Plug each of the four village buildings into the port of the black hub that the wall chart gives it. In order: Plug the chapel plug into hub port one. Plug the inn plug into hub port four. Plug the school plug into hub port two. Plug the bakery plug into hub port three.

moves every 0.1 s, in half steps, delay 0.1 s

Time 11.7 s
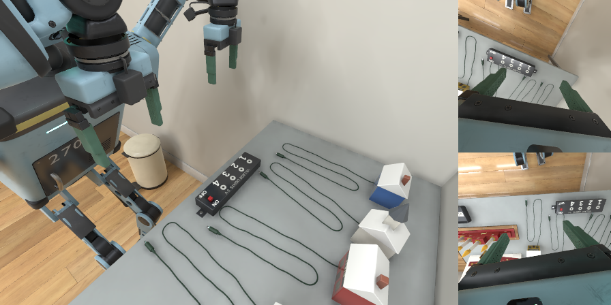C542 R460560324499600501545500589110e407525272 L495564405500600500546500589110e463515475

hold
R500498500 L500502500
R500492500e512512496 Le502496501
R499486502e520518494 Le502490501
R500482500e519512495 Le502484501
R500476500e514502499 Le502482501
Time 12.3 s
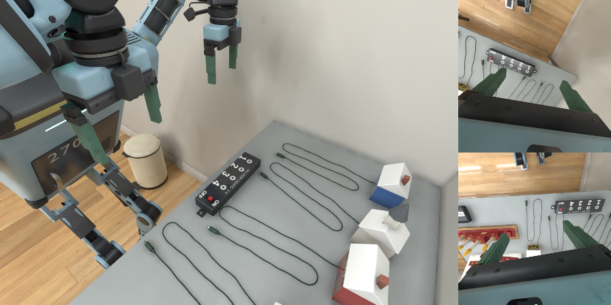C542 R460558324500600501545500589110e409527271 L495564405500600500546500589110e463514475

R500470500e512494500 L500504500e503478502
R499466502498500499500e511490502 Le504472500
R499464502e508484502 Le503468499
R500462500e505480503 Le503466499
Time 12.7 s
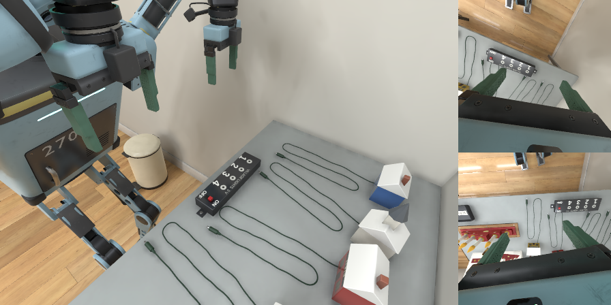C542 R460551324500600500545500589110e412526271 L495564405500600500546500589110e464509475

R500458500e503474507 Le504464498
R500456500e500472507 Le504462498
R500458500e499472506 Le503462495
R500460500e496470507 Le501460494
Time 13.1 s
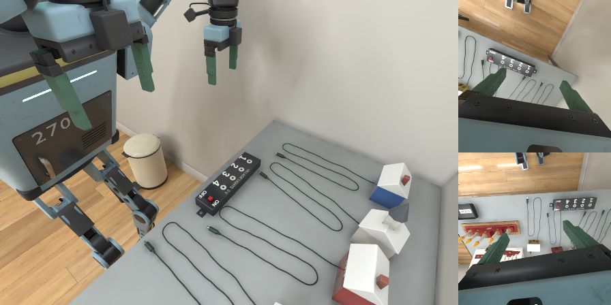C542 R460542324500600500545500589110e413520273 L495564405500600500545500589110e464501475

R499462502501500498500e493470507 L499502502e501460494
R500464500e490470508 Le500462493
R500470500e491470511 L500500500e499466490
R501476498499500502500e491474511 L500500500e498472492
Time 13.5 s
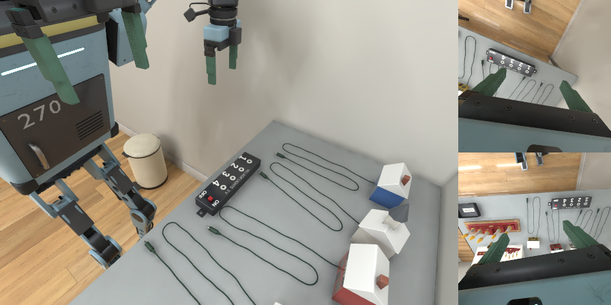C542 R460533324501600500545499589110e412513275 L495564405500600500545500589110e464492473

R501480498e492478509 L500496500e497478493
R501488498e493486507 Le498484496
R503494499e497492505 L500498500
R503496499502500501500 L500496500
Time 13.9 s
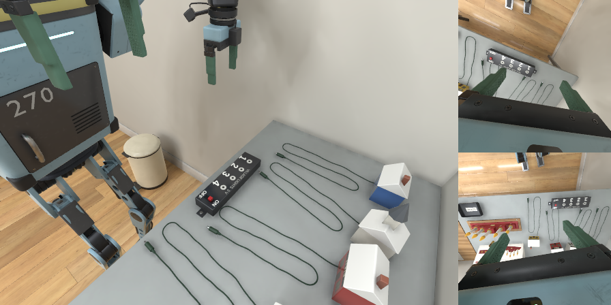C542 R460529324500600500545500589110e410509277 L495564405500600500545500589110e464487472

hold
R500498500
hold
hold
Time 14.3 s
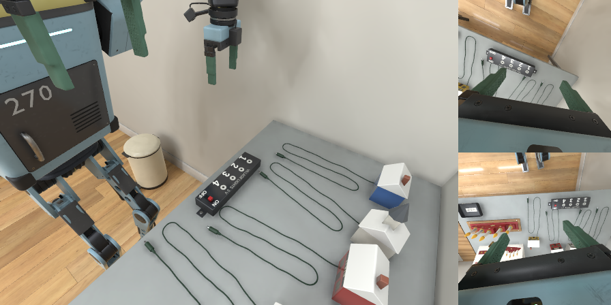C542 R461529324499600501545499589110e410509277 L495564405500600500545500589110e464487472

hold
B505499493
B516497477
B527494460
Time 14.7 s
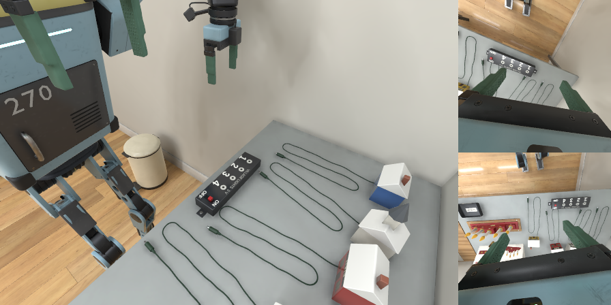C542 R460529323500600501545500589110e410509276 L495564404500600500546500589110e465487471

B534492450
B535492451
B528494461
B515497478
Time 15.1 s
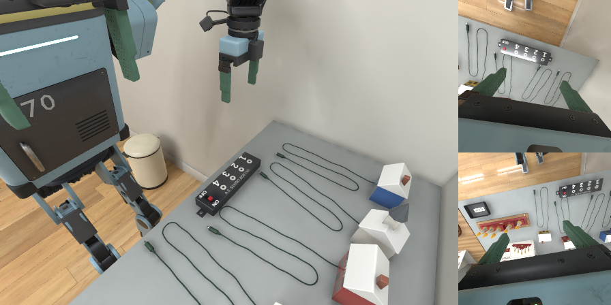C542 R462530301499600501557499582110e405509263 L508564377500600500558500582110e486487448

hold
hold
hold
hold
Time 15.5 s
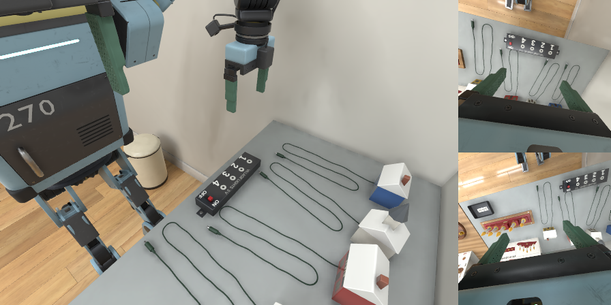C542 R461529297500600501560499580110e403508259 L510564370500600500561500579110e491486441

hold
hold
hold
hold
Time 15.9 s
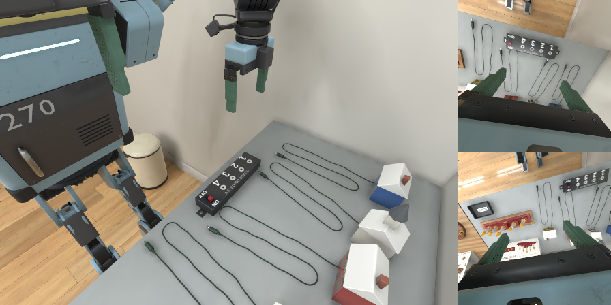C542 R462529296500600501560499580110e403508260 L510564370500600500561500579110e491487441

hold
L501502498500502500460
L504508500500512500460
L505514503498526499460
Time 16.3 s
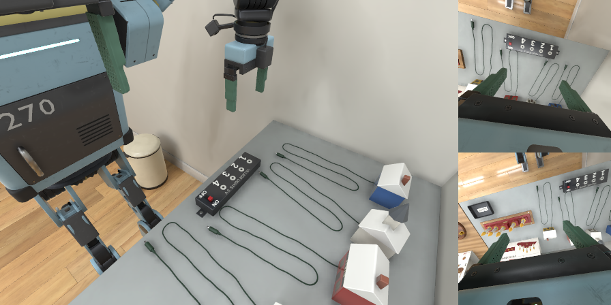C542 R461529296500600501560499580110e403508260 L510564370500600500561500579100e491487441

L510524504496540500460
L512530503496552500460
L514534504496558500467
L514536504496560500500
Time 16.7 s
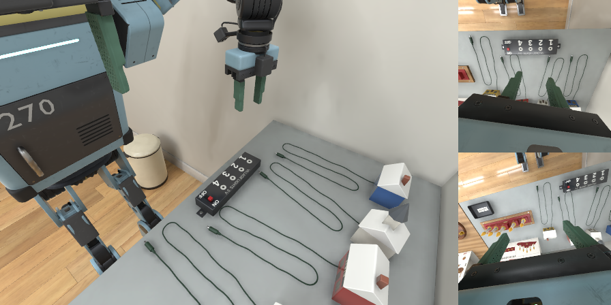C542 R461529296500600501560499580110e403508260 L512569371500600498581501558043e494491443

L514536504496560500500
L514536504497562498500
L514536504497562498500
L514536504496560500500
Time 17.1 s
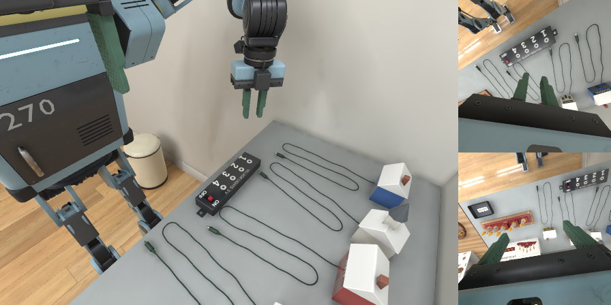C542 R461529296500600501560499580110e403508260 L515577371499600495599502515024e498499446

L515536507495560501500
L515536507497562501500
L514536504497562501500
L511536505496560502500
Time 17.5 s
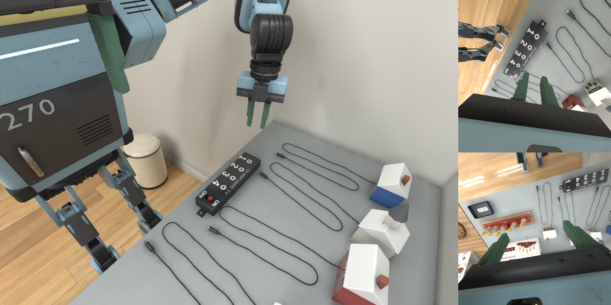C542 R461529296500600501560500580110e403508260 L519585372496600493595502469024e501506447

L513536506496560502500
L513536506497562501500
L515536507497562501500
L515536507498560503500
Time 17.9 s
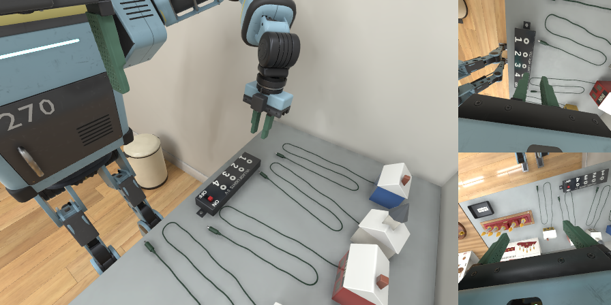C542 R461529296500600501560500580110e403508260 L521593373491599494571502429024e504511446

L512534507498560503500
L512534507498562503500
L515536507498562503500
L515536507498562503500
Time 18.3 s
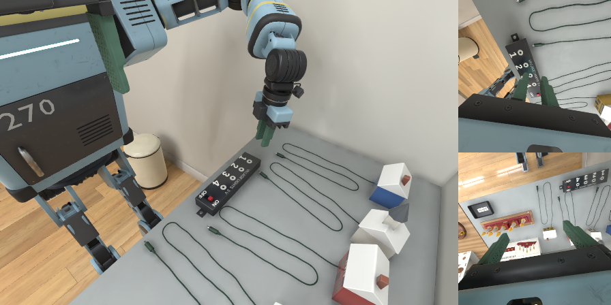C542 R461529296500600501560500580110e403508260 L524601375486599498531502405024e507516443

L514536508500560504500
L514538508500560504500
L514540508500562504500
L514540508498562503500e509512470
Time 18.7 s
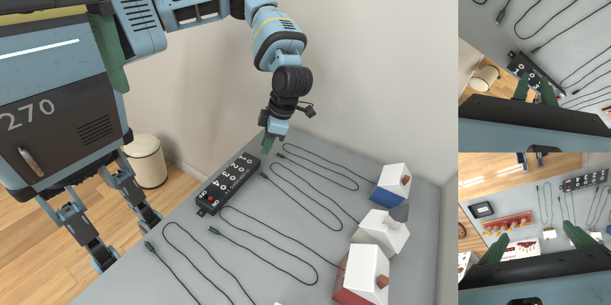C542 R461529296500600501560500580110e403508260 L528609377483599504485502401024e509521438

L513544506499562502500e508510467
L513548506501560503500
L509554505501554503500
L507554504501546503500
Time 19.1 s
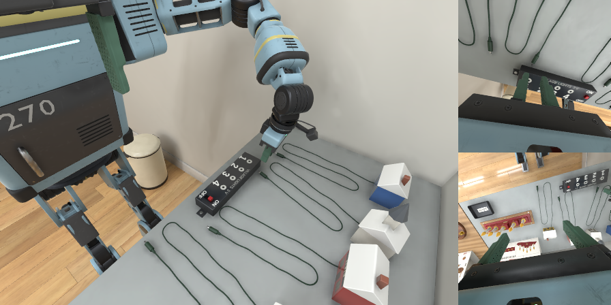C542 R461529296500600501560500580110e403509260 L530619378484598512441501419024e511525431

L502546504502534501500
L501530503500522500500
L500514500
L500504500500502500500
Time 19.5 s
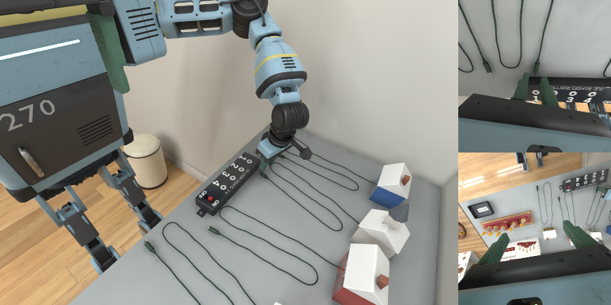C542 R461529296500600501560500580110e403508260 L531629379487598516422500438024e512530427

hold
hold
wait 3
L498520499500494500500
L497538498500490500500
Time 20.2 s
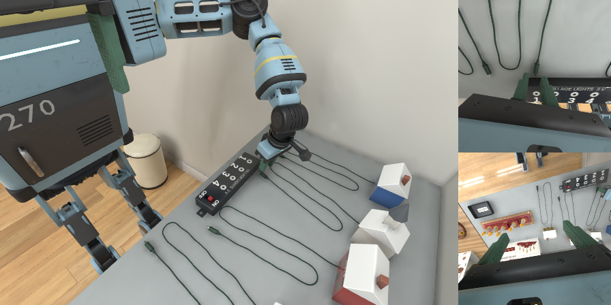C542 R461529296500600501560499580110e403509260 L531629379487598516421500439024e512531427

L497538498500492500500e502512482
L498526499500494500500e499500478
L500520500e499498478
L500520500e501498479
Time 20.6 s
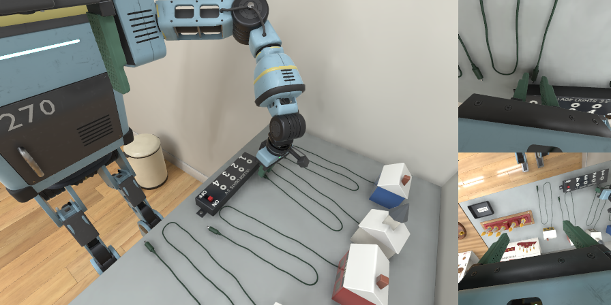C542 R461529296500600501560500580110e403508260 L531637378486598516425500434024e513533423

L500522500e500500481
L501516498e499496483
L501510498
hold
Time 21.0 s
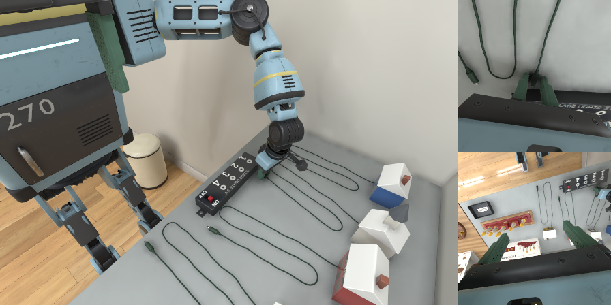C542 R461529297500600501560499580110e403508260 L530640378486598516425500434024e512533418

hold
hold
L503510499499500497476
hold
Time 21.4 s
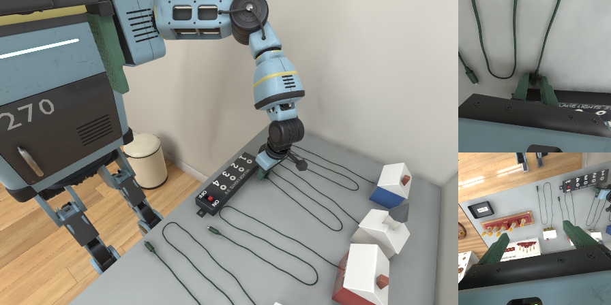C542 R461529297500600501560499580110e403508260 L530640378485598516425500434024e513533418

hold
hold
hold
hold
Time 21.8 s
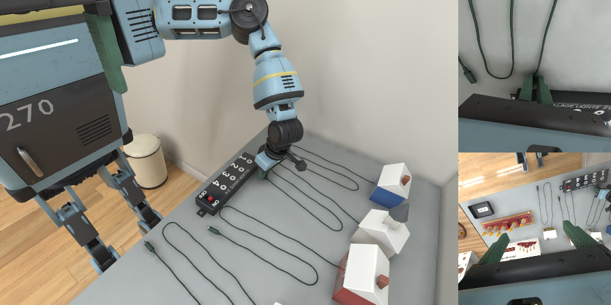C542 R461529296500600501560499580110e403508260 L530640378486598515425499434011e513532418

hold
L507500504497500493500
L507488504494500487500
L503466502489504479500
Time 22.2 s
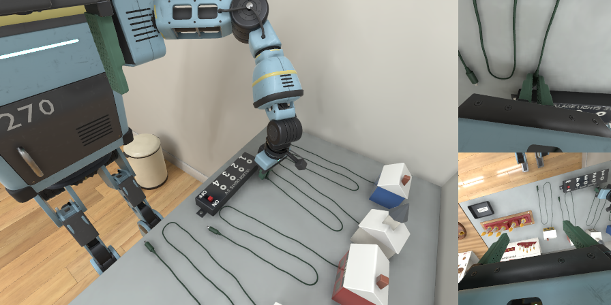C542 R461529296500600501560499580110e403509260 L531640378489598514425501434011e512532419

L502448501486504470500
L501448503485504463500
L498458508486502461500
L495468509485502463500
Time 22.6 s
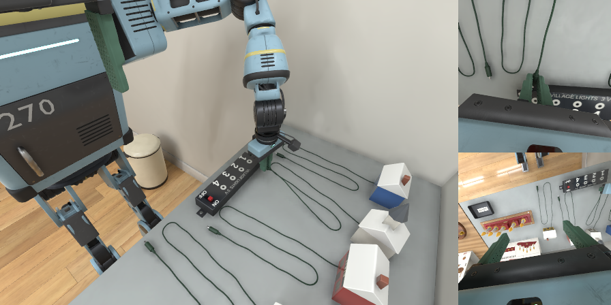C542 R461529297500600501560499580110e403508260 L531630379514599503425513435011e510519425

L493476507484500465500e492492547
L492480509480498464500e495522574
L492480509474500465500e492538586
L491480506468502469500e484548598
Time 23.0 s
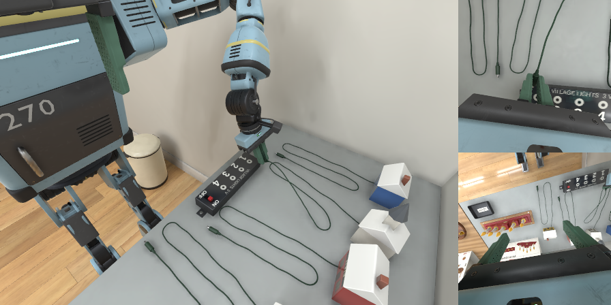C542 R461529296500600501560499580110e403508260 L530624381540591490430523432011e508516436

L489484507466504472500e477562603
L487482506460506473500e463568611
L484486507456510476500
L485484505454516479500
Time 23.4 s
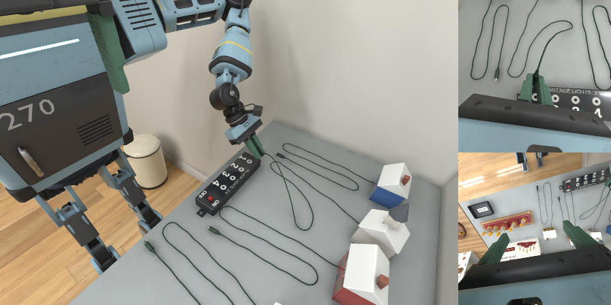C542 R461529296500600501560499580110e403508260 L527620383557574465433518428011e503528458

L485490505458518481500
L487492506463518484500
L486494508469518486500
L486498508471518487500
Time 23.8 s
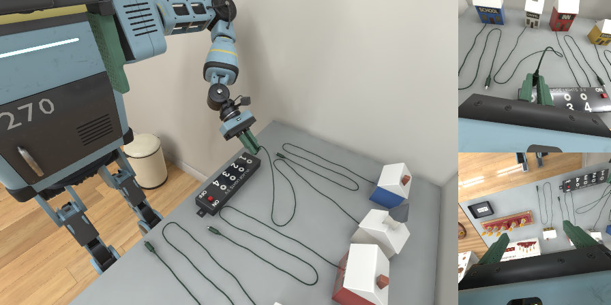C542 R461529296500600501560499580110e403508260 L524617384559552438426506433011e490540477

L488504509472516485500e498506503
L489514510473514486500e529494471
L489522507475514487500e555492440
L486528503480510490500e578490403
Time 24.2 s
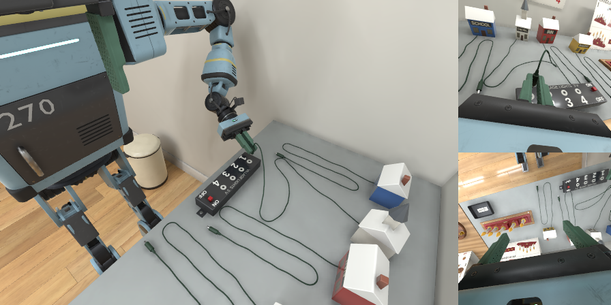C542 R461529297500600501560500580110e403508260 L521619386556531423419501442011e489542478

L492522502485506493500e591480366
L502508504493504493500e568482382
Le529492441
L502498501
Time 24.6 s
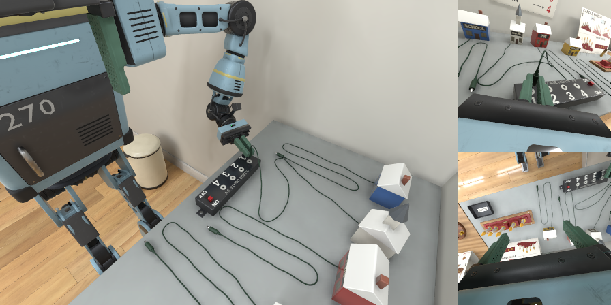C542 R461529296500600501560500580110e403508260 L520623387553521418416500446011e505539455

hold
hold
hold
hold
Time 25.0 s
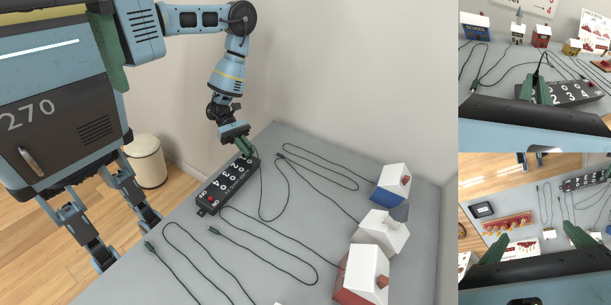C542 R461529297500600501560500580110e403508260 L520623387553521418416500446011e506539453

hold
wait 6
L500498500
L502494501500498500500e490498524
L501492503501498503500e477502545
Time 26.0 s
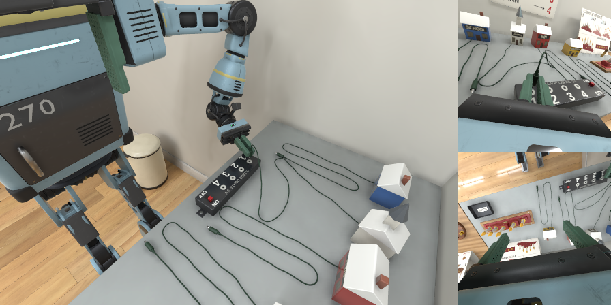C542 R461529296500600501560499580110e403508260 L520622387553521418416501446011e506539453

L501490503e470500557
L502484501e463500564
L499482502501500503500e456506569
L498478499e450508570
